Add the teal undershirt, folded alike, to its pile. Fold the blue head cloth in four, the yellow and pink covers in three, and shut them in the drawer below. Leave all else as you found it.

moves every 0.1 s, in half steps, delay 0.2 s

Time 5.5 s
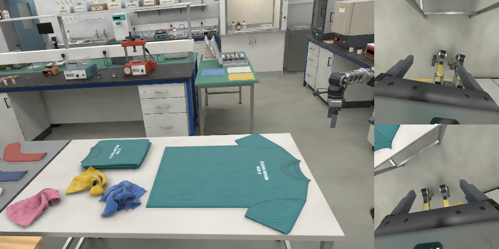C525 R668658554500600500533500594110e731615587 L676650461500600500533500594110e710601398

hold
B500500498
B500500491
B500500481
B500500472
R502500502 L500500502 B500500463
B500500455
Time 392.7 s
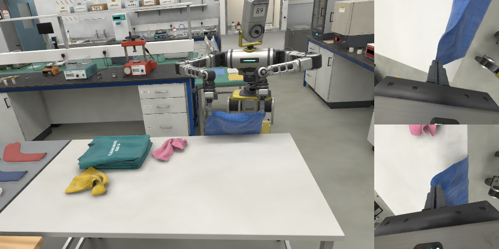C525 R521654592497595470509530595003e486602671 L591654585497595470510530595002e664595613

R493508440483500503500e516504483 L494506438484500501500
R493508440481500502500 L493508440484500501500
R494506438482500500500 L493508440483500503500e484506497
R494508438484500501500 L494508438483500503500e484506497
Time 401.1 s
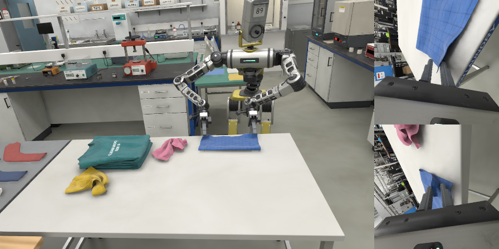C525 R512690604495559419503581559021e480637707 L584690596495560420504580560028e644623614

R489482537506500499500e490482529 L518482532506500499500
R490478529510500500503 L518480524510500500503
R491476523515500499500 L519476518515500499500
R492474521516500499503 L517472516516500499503
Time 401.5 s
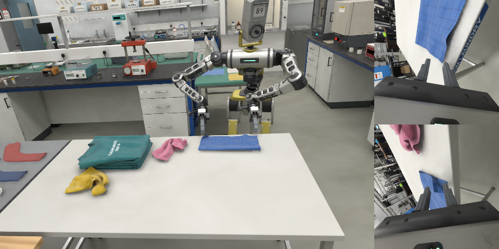C525 R510687611495562422504578562035e478634714 L588687603495563422504578563035e646620613

R494470521516500499500 L517470516516500499500
R496466520516500499504 L518466512516500499504
R495462517518500500500 L518462510517500497500
R495460515518500500500 L518460510516500499500
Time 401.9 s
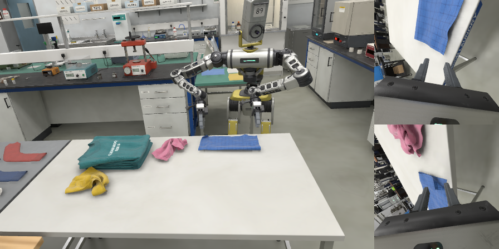C525 R508681616495571430505570571042e475627715 L591681606495572431505570572042e652616612

R498460512515500499500 L517462507516500499500
R500462508513500498503 L515464505515500499503
R499470504511500498500 L512470502510498500500
R500480502508500500500 L508480500506498499500
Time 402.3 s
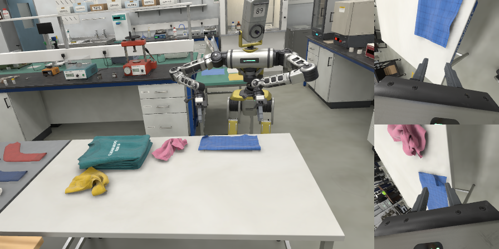C525 R508672619496579439505561579045e473622715 L595672608496580440505560580045e660609612

R500490500 L504490499
hold
L500500500
hold
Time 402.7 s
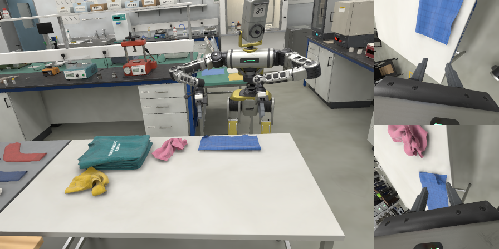C525 R508668620496582443505558582045e473621713 L597668608497582443505557582045e663606612

hold
B500500496
B500500489
B501500481
B501500474
R498500502 L498500500 B501500467
L498500502500502500500 B502500460
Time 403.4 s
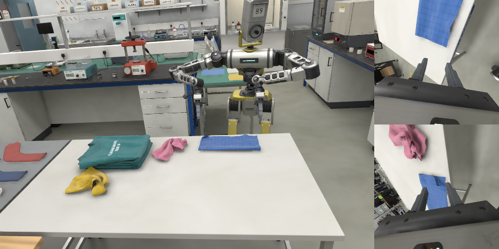C525 R505668622494582443508558581045e473621717 L594668608495582443508557582045e660606610

B502500453
B502500447
B502500441
R500500502 B502500435
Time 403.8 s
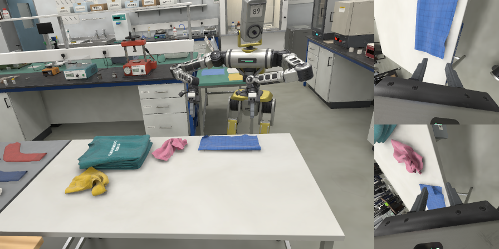C525 R494668634488582444517558580045e474621732 L581669610488582444518557580045e647606603

B503500430
B503500427
B503500424
B503499420
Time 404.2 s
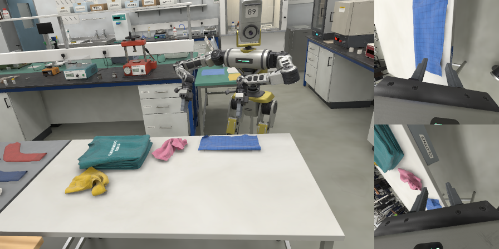C525 R481668655477582447532558575045e480620755 L561669615477582448533557575045e625606596

B503499418
L498500502 B503500416
B503500416
B503500415
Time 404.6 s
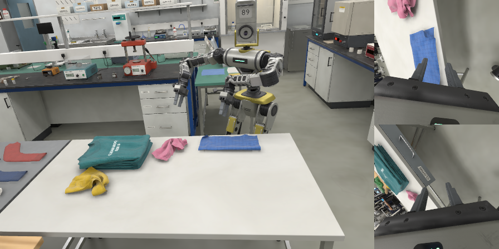C525 R470668684466582454549558565045e492620782 L539669626466582454550557565045e596606593

B503500416
B503500417
B503500420
B503500422
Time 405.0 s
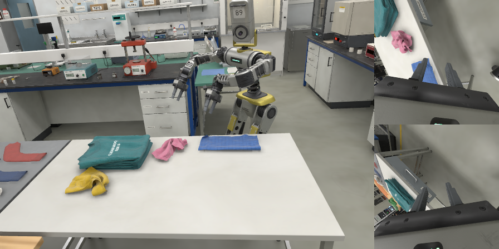C525 R467668721454582465565558549045e519620811 L516669646454582466566557549045e558606599

B503499426
L500500498 B503499430
B503500434
B502500439
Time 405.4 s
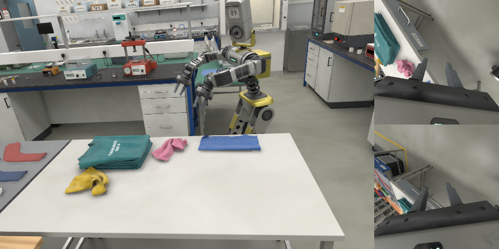C525 R471668748448582476574558535045e536620823 L504669664448582476575557534045e539606608

B502500445
B502500451
B502500457
R498500498 L500500498 B501500464
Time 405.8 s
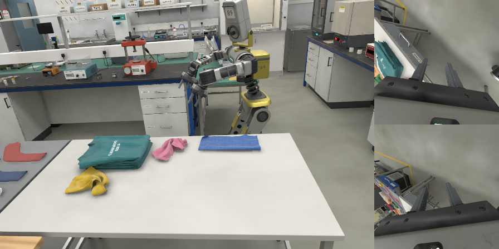C525 R479668770444582486579558520045e557620832 L496669682445582486580557520045e520606620

B501500472
B501500479
B500500487
R498500498 L500500498 B500500494
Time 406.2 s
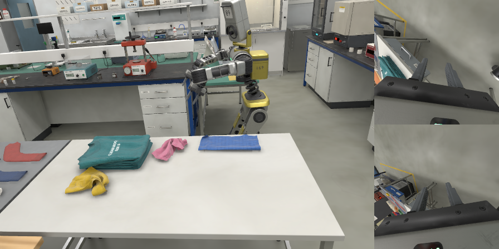C525 R486668783443582492581558511045e571621836 L493668694443582492581557511045e510606629

B507500499
B521500501
B536500501
R496504501 B548500500
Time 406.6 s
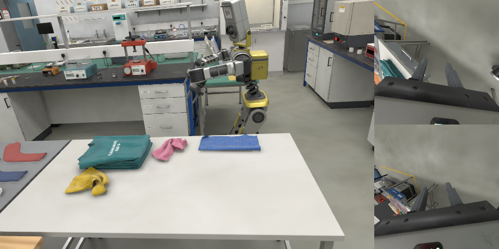C525 R487668786443582493581558509045e572621837 L492668696443582494581557509045e507606631

B556500499
B558500500
B556500500
B549500500
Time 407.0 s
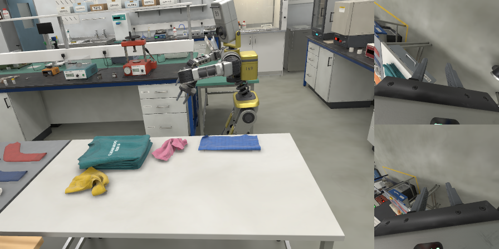C525 R468668787443582493581558510045e554621838 L473668698443582494581557509045e489606633

B539500500
B524500500
B509500501
B500500506
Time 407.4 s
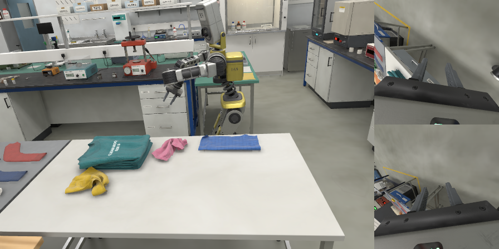C525 R446669790443582493581557510045e532621841 L451669700443582493582557509045e467606635

B499500515
B501500526
B503500536
R498500498 L500500498500498500500 B504500545
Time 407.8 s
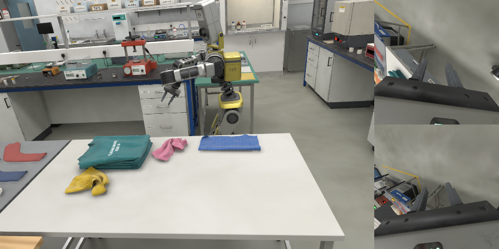C525 R443668788443582492581558511045e527621840 L450668698443582492581557511045e466606633

B505500554
B505500561
B506500568
L500500498 B506501573
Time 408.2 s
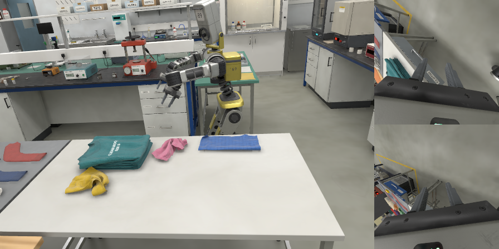C525 R432668772445582485579558522045e509621836 L451668685445582485579557522045e476606623

R500500498 B506501577
B506500579
R500500500500498500500 B506500581
B506500581
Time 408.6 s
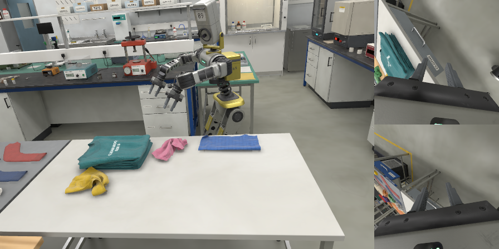C525 R420669745449582473573557538045e482621823 L457669663450582473573557538045e495606608

B506501579
B505501576
B505501572
B505500567
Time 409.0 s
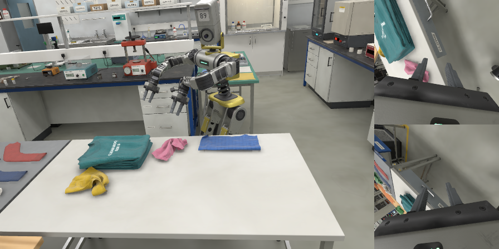C525 R413669708459582460559557557045e449621797 L471668639459582461560557556045e526606596

B505500560
B504500552
B503500543
L500500502 B502500534
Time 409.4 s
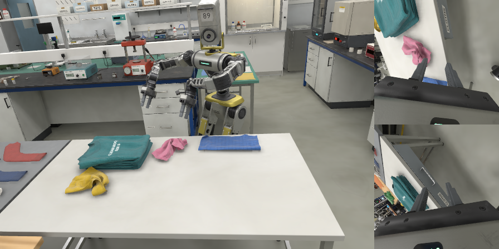C525 R415669684466582454549557566045e437621781 L484669626466582454549557566045e542606593

R500500502 L498500502 B502500524
B501500514
R499500504500502500500
hold
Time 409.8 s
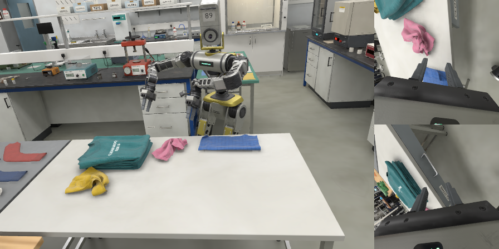C525 R418669669471582450541557571045e429621768 L492668619471582451542557571045e553606593

hold
hold
L500500500
hold
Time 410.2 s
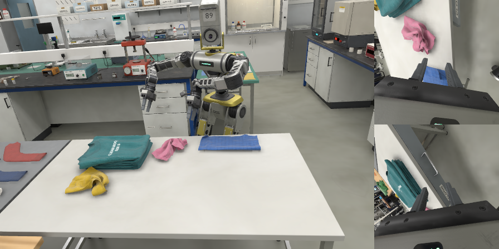C525 R418669669471582450541557571045e428621768 L493668619472582450541557571045e554606593

hold
R496514497493500503500
R491530494486500508500
R483548491479500512500
R480560486475502515503
R482566486472502517500
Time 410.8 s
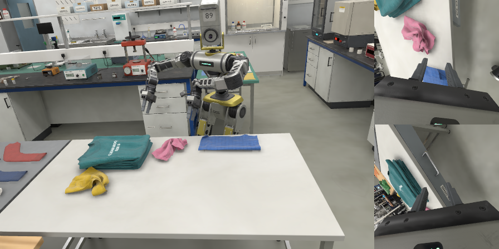C525 R417672668469579447540562568045e429622769 L493668619472582450541557571045e554606593

R482564486470500517500
R482564486470498517500
R482564486470498517500e552588506
R482562486470500519500e578612507
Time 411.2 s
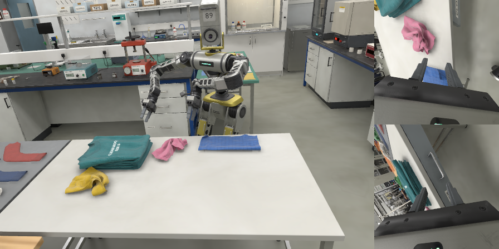C525 R413685665460562433532578554048e433630771 L493668619472582450541557571045e554606593

R482562488472502519500e604626498
R482558490474502517500e628628480
R479556494475502515500
R480554496477502516500
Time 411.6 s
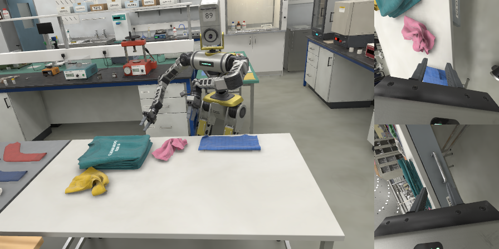C525 R409698662455541421521591535048e448651771 L493668619472582450541557571045e554606593

R486554497479502514503e622578408
R491544496484502511500e580546414
R493526493486500509500e542524433
R497514495491500506500
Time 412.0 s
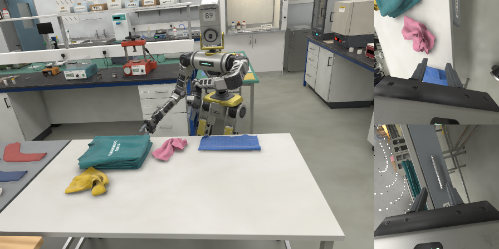C525 R406711661451522416511598519050e477673758 L493668619472582450541557571045e554606593

hold
hold
hold
hold
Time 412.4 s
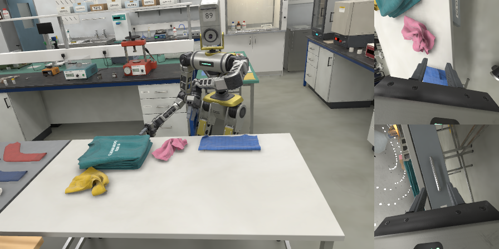C525 R405715660450514415507599512051e483676748 L493668619472582450541557571045e554606593

hold
hold
R500498498
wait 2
R493502493500500500497
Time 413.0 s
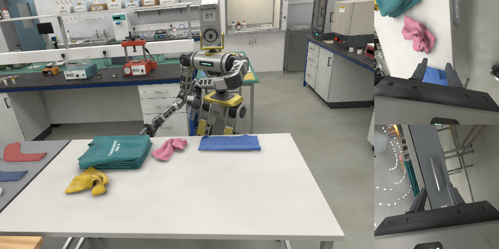C525 R405714660450514415507599512051e483676748 L493668619472582450541557571045e554606593

R485502483500500500496
R477504469
R473506460500500498500
R472506456
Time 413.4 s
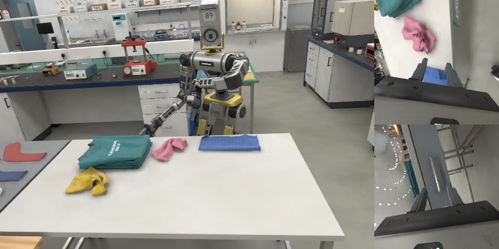C525 R403715658450514415507599512047e481676746 L493668619472582450541557571045e554606593

R470506457500500500495
R472506458
R472506456500500500497
R472506456
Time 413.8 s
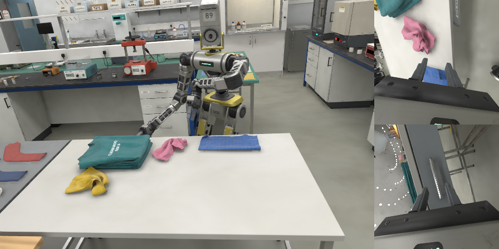C525 R397716649450514415507599512042e475675736 L493668619472582450541557571045e554606593

R472506456502500498497
R475506461
R480504466
R485504475
